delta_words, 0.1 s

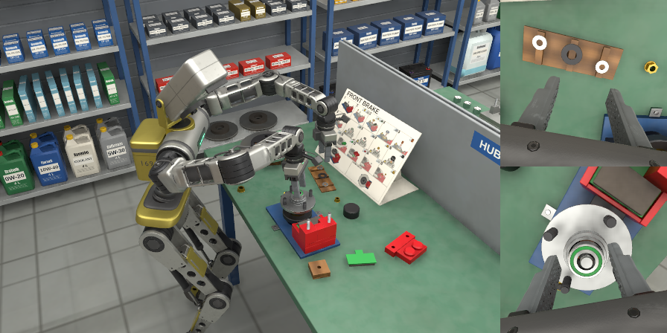R 122 999 1264, 13 99 -5, -38 0 -92, 53. L 235 1016 1490, 0 100 0, 22 0 -98, 52. Base. Camera 1149, -3 58 81, 100 5 0

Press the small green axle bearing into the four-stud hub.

R right 0 tipaway 0 close 33 L right 0
